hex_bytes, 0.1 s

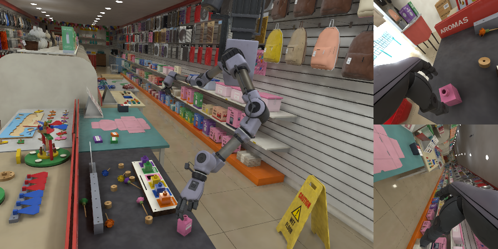R -123 417 2313, 41 82 40, -51 -16 85, 96, tips 15 -12 123, 26 105 124, 5 106 125, -16 106 122, -40 102 103. L 48 636 885, 0 100 0, 51 0 86, 76, tips 15 -1 125, 25 -93 125, 5 -92 125, -11 -40 66, -27 -38 59. Base. Camera 745, 2 28 96, 100 -8 0

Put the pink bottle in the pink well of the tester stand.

80080080080080080000080080080080080080080080080080080080080080080080B80B8277FD8038773F38007E7800802838804800832801800800800800800800800800800
